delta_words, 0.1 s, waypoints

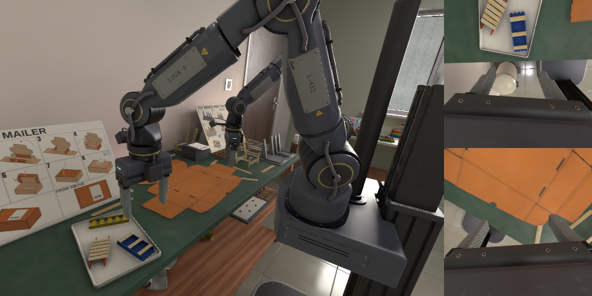R 60 325 886, -2 100 3, -12 -4 99, 110. L -152 296 447, 0 100 0, 67 0 74, 79. Base. Camera 461, 3 30 95, 100 -9 0

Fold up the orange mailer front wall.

R right 52 down 40 away 67 tipaway 2 ccw 32 tipleft 1 L right 36 down 16 away 54 cw 13 close 69 B500501500
